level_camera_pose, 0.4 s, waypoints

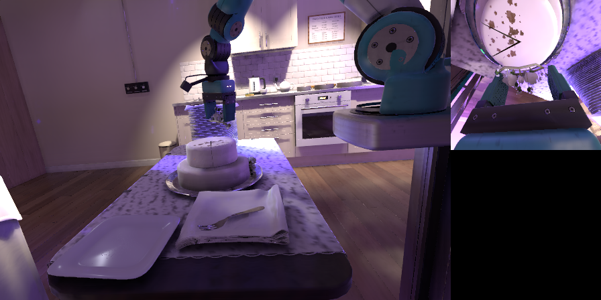R -24 77 725, -4 100 6, -66 -7 75, 73. Camera 266, -2 25 97, 100 9 0
R494519431496600506434493575073

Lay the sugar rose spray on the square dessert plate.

R480519409497600504454495589072
